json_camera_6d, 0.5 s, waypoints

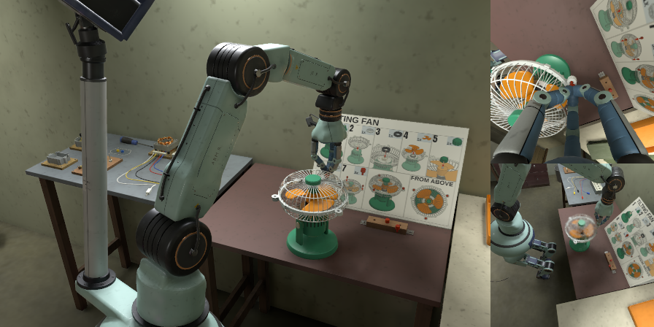R 233 14 1287, 2 91 41, 100 -2 -2, 0, tips 0 -4 146, 5 4 146, -5 4 147. Base. Camera 797, -5 -89 -45
{"arm": {"position": [0.233, 0.014, 1.287], "rotation": [0.009, -0.407, 0.913, 1.000, -0.017, -0.017], "gripper": 0.000, "thumb": [0.000, -0.004, 0.146], "index": [0.005, 0.004, 0.146], "middle": [-0.005, 0.004, 0.147]}, "base": [0.000, 0.000, 0.000]}

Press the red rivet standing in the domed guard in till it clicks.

{"arm": {"position": [0.232, 0.011, 1.285], "rotation": [0.009, -0.416, 0.909, 1.000, -0.023, -0.020], "gripper": 0.047, "thumb": [0.000, 0.025, 0.124], "index": [-0.029, -0.017, 0.111], "middle": [0.031, -0.018, 0.110]}, "base": [0.000, 0.000, 0.000]}
